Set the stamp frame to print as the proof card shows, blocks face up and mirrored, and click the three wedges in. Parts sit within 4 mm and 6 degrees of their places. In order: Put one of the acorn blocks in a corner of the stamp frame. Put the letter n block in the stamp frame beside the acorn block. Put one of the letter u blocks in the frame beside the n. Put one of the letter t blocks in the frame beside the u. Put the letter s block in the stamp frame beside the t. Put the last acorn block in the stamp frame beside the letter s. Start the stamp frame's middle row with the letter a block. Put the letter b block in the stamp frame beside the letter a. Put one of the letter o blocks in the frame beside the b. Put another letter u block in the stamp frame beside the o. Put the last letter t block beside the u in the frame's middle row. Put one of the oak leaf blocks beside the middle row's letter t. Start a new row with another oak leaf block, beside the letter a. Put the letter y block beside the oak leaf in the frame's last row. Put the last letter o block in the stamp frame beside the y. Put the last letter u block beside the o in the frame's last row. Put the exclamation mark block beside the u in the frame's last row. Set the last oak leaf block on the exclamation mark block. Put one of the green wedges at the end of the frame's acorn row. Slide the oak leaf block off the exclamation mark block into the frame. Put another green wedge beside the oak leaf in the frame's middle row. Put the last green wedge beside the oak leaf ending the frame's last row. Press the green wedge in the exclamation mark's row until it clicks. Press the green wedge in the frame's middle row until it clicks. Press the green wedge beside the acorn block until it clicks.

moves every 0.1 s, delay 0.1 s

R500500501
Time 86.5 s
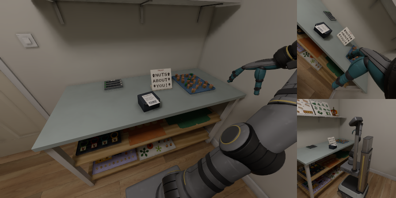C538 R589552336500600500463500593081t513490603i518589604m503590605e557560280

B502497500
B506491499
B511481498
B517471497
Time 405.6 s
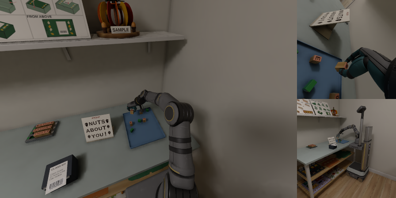C538 R465644394497598519403493524010t513524604i513557605m506538553e527572318

R462492510506538496500
R462492511507538495500e427499473
R461491512508538493500e420512471
R462490512509538491500e420528474
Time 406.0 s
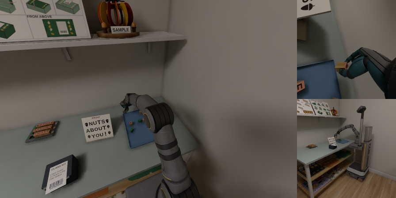C538 R454642397510597523420494560010t513524604i513557605m506538553e508568310

R463489512509536490500
R467489510508532490500
R474492507507525492500
R483495504504518494500
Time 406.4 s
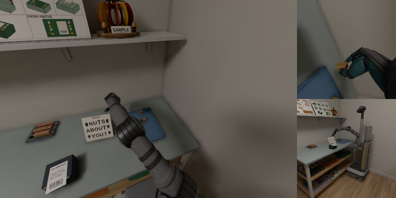C538 R441638402531593522455494589010t513524604i513557605m506538553e484580304

R491498502503510496500
hold
hold
hold
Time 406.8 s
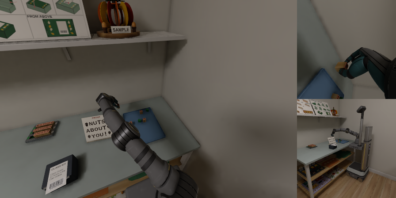C538 R437637402537590521466492594010t513524604i513557605m506538553e478590306

hold
hold
hold
R502499501
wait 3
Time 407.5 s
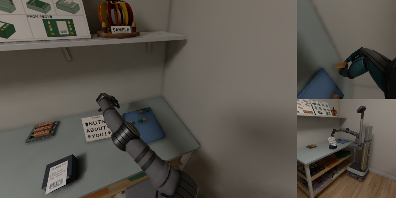C538 R437637402538590521466492594010t513524604i513557605m506538553e478590306

hold
B500503500
B500510500
B500518500
B500526500
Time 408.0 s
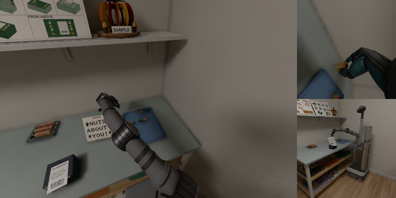C538 R437637402537590521466492594010t513524604i513557605m506538553e478590306

B500533500
B500540500
B501547500
B501553500
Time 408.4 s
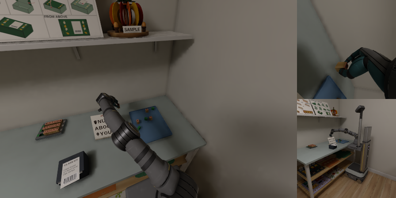C538 R437637402537590521466492594010t513524604i513557605m506538553e480590307

B501559500
B500563499
B500567499
B500571500
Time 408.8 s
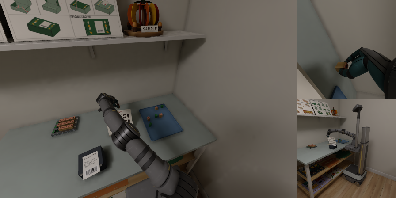C538 R437637402538590521466492594010t513524604i513557605m506538553e481590307

B501574500
B501576500
R501500500 B501577500
B500578500
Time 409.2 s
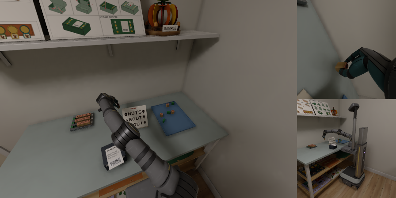C538 R437637402538590521466492594010t513524604i513557605m506538553e481590307

B501578500
B501576499
B501574499
B500571500
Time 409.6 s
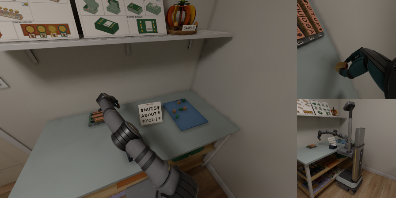C538 R438637402538590521466492594010t513524604i513557605m506538553e482590307

B500568500
B500564500
B501559500
B501553500
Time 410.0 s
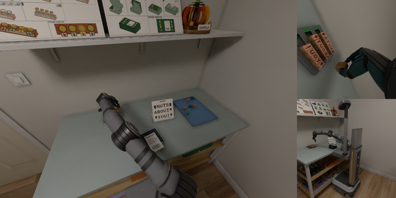C538 R438637402538590521466492594010t513524604i513557605m506538553e478590306

B500547500
B500540500
B500534500
B501526500
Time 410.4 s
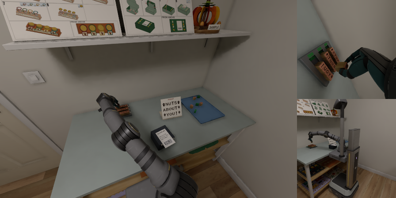C538 R438637403538590521466492594010t513524604i513557605m506538553e480590307

B500519500
B500511500
hold
hold
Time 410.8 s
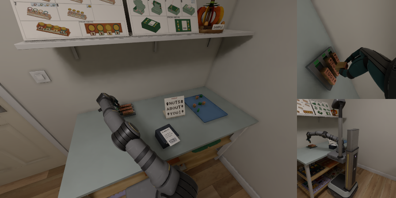C538 R438637403538590521466492594010t513524604i513557605m506538553e478590306

hold
hold
hold
hold
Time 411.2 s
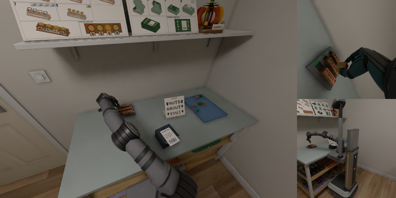C538 R437637402538590521466492594010t513524604i513557605m506538553e478590306

R503515502499500500500t500507498
R505530504
R506539505498500500500
R506534504498500500500
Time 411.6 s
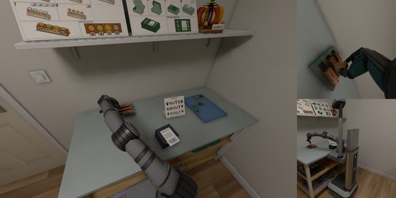C538 R438644403538590520466493594010t513524604i513556605m506538553e477592306

R504521502
R502510501
hold
hold
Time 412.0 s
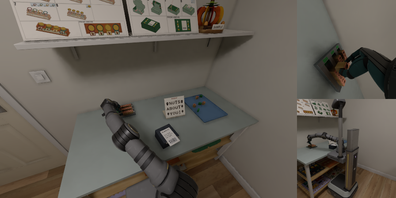C538 R439651404538591519466495594010t513524604i513556605m506538553e477595307

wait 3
R501498500
R500498500
hold
hold
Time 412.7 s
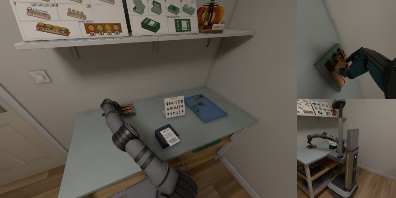C538 R439651404538591519466495594010t513524604i513556605m506538553e477595307

hold
R500508500
R500516500501499501500
R500522500
R501521500
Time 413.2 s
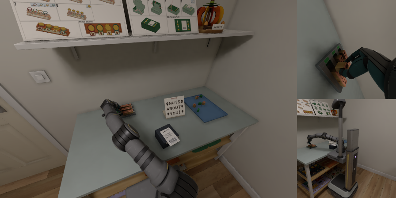C538 R439653404538591519466494594010t513524604i513556605m506538553e476596308

R502517500
R502513501
R503510501
R503508501
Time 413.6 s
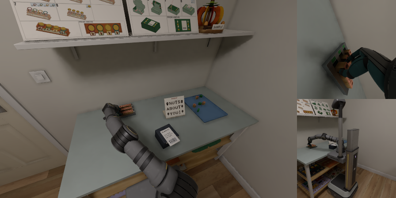C538 R439659404537591520465493593010t513524604i513556605m506538553e475598307

hold
hold
hold
Rt500506499i500494499
Rt500502500i500498500
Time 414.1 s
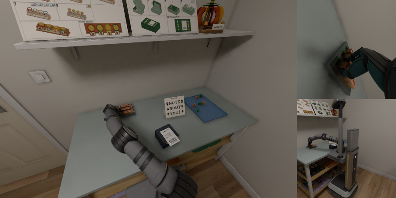C538 R439662404537591520465493593010t513524604i513556605m506538553e475599308

R501498500t500499500i500501500
R501488500t500499500
R502478500t500501500i500499500
R508472501500501501500t500501500i500499500
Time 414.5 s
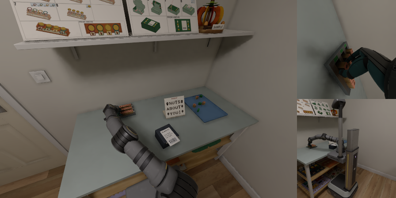C538 R440661404537591520465494594013t512523604i513558605m506538553e475598307

R516473502500502502500t500499500i500501500
R532472503499505503500
R546469504499507505500t500498499i500502499
R559467505500508506500t500498500i500501500m500500501
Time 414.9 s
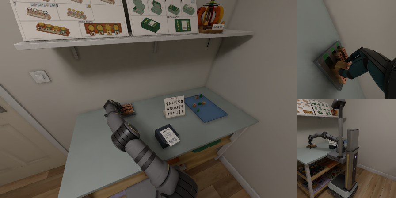C538 R444652404536591519467493594014t512522604i513559605m506538553e478591306

R566468505500509507500t500497500m500499504
R569469505500510507500m500500505
R570470505500510507500m500500505
R570471505500510507500i500501500m500500505
